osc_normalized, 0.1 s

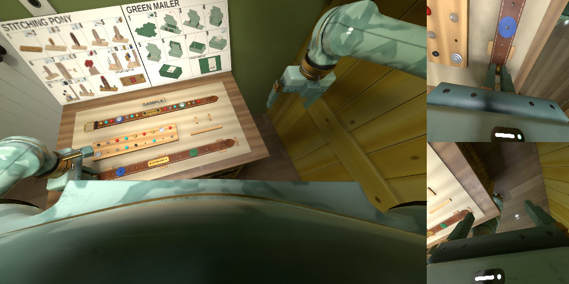R 409 -240 1028, -1 0 -100, 0 -100 0, 110. L 200 422 897, -1 0 -100, -96 -28 1, 12. Base. Camera 109 0 1398, 40 0 -92, 0 -100 0

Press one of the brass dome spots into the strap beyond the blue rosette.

[0.000, 0.000, 0.000, 0.000, 0.000, 0.000, -1.00, 0.002, 0.000, -0.031, 0.000, 0.000, 0.000, 0.99, 0.000, 0.000, 0.000]
